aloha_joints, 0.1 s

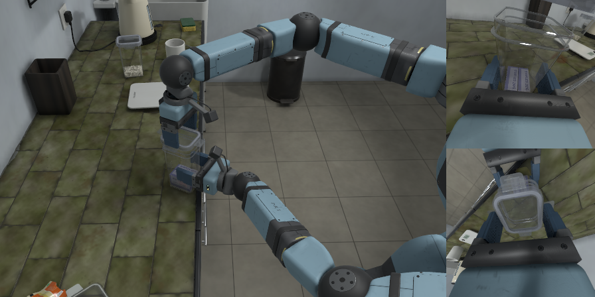R joints 93 40 -92 77 92 -90 66, 717 -316 983, 0 0 -100, 48 88 0, 76. L joints 66 -18 -96 50 -32 -44 -71, 703 -309 875, 88 -48 0, -48 -88 0, 65. Torso joints 217. Camera 637 491 1600, -3 -77 -64, -100 3 1
[1.155, -0.313, -1.677, 0.874, -0.562, -0.770, -1.246, 0.69, 1.630, 0.697, -1.612, 1.341, 1.611, -1.578, 1.144, 0.81, 0.217]

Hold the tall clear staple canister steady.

[1.155, -0.313, -1.676, 0.874, -0.562, -0.770, -1.246, 0.59, 1.618, 0.698, -1.613, 1.344, 1.604, -1.567, 1.151, 0.72, 0.217]
